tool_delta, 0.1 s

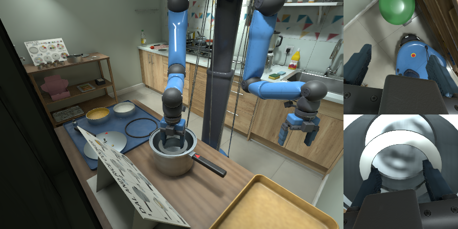R -4 512 572, 0 100 1, -95 0 31, 71. L 498 490 545, 2 100 -7, -100 2 7, 94. Base. Camera 620, -1 54 84, 100 2 0

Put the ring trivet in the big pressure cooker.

R500501541500500500512 L500500500 B500500500
